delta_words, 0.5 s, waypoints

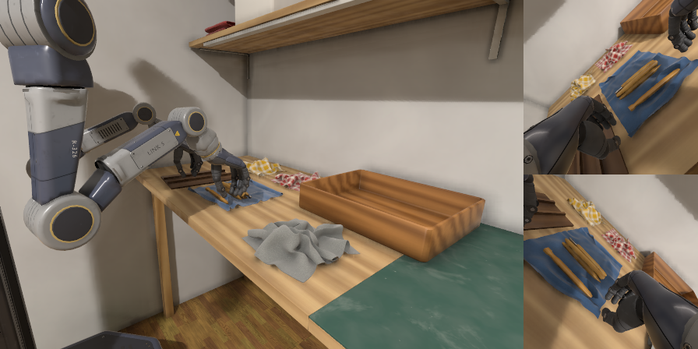R -92 256 742, 4 100 3, 70 -5 71, 15, tips 16 34 123, 21 64 125, 4 65 125, -13 66 122, -27 69 109. L -248 253 926, 3 100 1, -89 3 -46, 20, tips 15 -30 124, 21 -64 125, 4 -65 125, -13 -66 122, -27 -68 109. Base. Camera 1070, 0 27 96, 100 -1 0

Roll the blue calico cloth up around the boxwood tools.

R left 1 down 25 away 7 tipaway 0 open 8t499494501i500502500m500501500r500500500l500500500 L right 10 down 26 near 21 cw 1 tipright 1 open 2t500501501i500499500m500500500r500500500l500500500 B500500500
